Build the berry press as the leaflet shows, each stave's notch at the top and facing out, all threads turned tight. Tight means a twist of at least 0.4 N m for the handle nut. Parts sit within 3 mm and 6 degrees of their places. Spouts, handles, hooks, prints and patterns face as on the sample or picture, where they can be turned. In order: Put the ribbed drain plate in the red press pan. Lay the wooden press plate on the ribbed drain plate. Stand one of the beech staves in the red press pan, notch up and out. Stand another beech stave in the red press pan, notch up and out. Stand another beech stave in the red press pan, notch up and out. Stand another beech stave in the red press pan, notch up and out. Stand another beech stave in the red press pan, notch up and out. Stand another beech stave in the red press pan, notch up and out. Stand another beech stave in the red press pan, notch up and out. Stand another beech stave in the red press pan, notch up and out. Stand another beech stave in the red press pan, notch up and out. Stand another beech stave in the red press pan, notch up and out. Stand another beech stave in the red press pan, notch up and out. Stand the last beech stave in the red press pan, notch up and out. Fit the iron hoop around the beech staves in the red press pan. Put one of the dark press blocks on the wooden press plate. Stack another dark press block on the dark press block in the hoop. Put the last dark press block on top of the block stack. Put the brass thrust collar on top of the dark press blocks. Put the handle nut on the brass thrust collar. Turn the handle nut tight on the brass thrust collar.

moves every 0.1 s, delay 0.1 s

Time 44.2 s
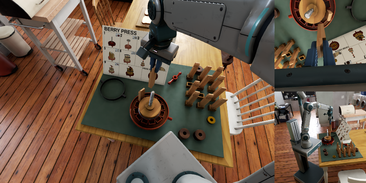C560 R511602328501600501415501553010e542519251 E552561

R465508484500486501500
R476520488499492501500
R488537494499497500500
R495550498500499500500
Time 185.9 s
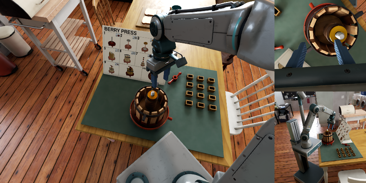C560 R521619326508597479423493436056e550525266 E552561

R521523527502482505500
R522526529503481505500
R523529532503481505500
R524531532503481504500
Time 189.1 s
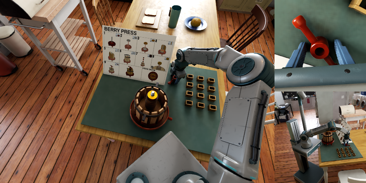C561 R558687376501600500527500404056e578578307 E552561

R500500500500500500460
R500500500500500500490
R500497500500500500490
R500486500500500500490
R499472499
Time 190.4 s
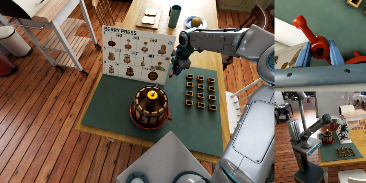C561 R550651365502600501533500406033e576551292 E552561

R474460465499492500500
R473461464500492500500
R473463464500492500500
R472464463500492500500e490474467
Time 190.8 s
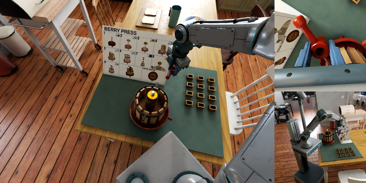C561 R539635351502600501543500410033e572537279 E552561

R471467461500493500500
R470469460500493500500
R468474458499493501500
R466480457499494501500
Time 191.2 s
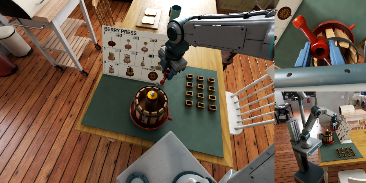C561 R528621336502600501552500415033e566527265 E552561

R468488458500494500500
R472494463500494500500
R481502475
R491508488499498501500
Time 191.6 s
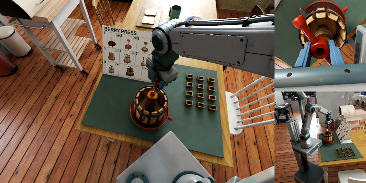C560 R515616319502600501559500420033e558520252 E552561

R497507496
hold
hold
hold
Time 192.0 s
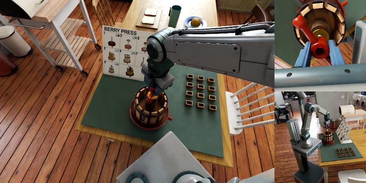C561 R513618315501600501561500421033e557520251 E552561

hold
hold
R500502499
R500506499
R500508499
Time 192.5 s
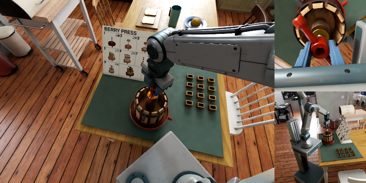C561 R513619315501600501561500421033e557520251 E552561

R500509500
R500510500
R500510499
R500508500
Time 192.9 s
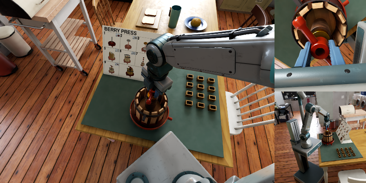C560 R513623315501600501561500421033e558521254 E552561

R500508500500504500500
R500508500500523500500
R500508500500544500500
R500508500499555500500
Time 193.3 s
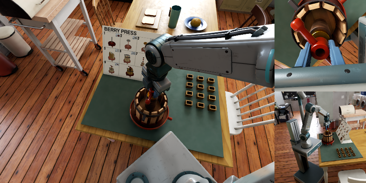C560 R512623316502600501544500410032e556521254 E552561

R500507500499554500500
R500507499499536500500
R500507499499516500500
hold
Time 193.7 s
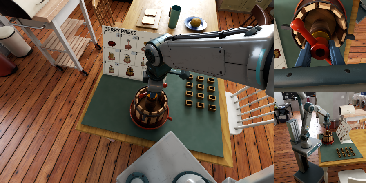C560 R512623316502600500485501401032e551519252 E552561

hold
R500508499499500500540
R500508499499500500540
R500507499499500500540
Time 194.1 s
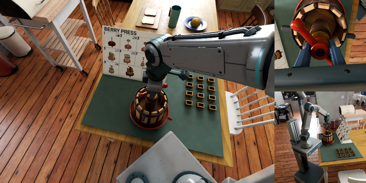C560 R512624316502600500483500401050e551519252 E552561

R500500500500500500540
R500498499500500500536
hold
R498499503500499500500
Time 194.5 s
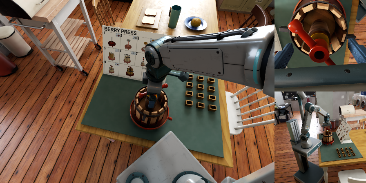C561 R512625315502600499483500401110e552520253 E552561

R485496517500497500500
R473493532500495500500
R474495544500494500500
R485498545500493500500
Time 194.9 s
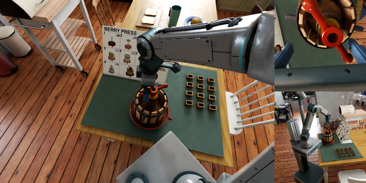C561 R506623324502600499488500401110e552523260 E552561

R504500541500493501500
R519501536500493501500
R533501523501494500500
R539500507501493500500
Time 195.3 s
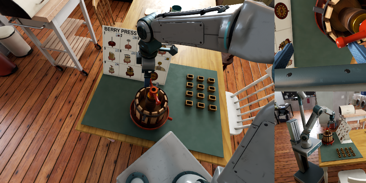C561 R508623340502600499498499400110e555530275 E552561

R537500488501493500500
R530500473500493500500
R514500462500493500500
R499500457500493500500
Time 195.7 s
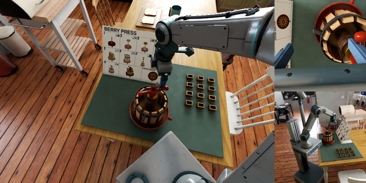C561 R522623334502600500508499400110e561527268 E552561

R481501460500493500500
R466500469500493500500
R456501485499493500500
R454501501499493500500
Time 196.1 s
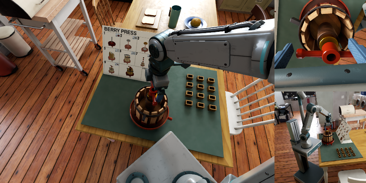C560 R513623320502600500518500402110e556522257 E552561

R460501519499493500500
R470501532500494500500
R487501540500494500500
R504501541500494501500
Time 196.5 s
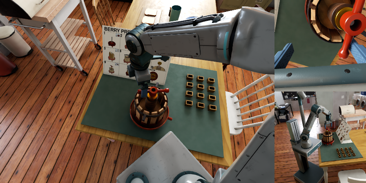C561 R498624328502600500527499404110e553527270 E552561

R522501534500493501500e515515518
R534500521501493500500e521507505
R539500503501493500500e522497490
R538500486500493500500
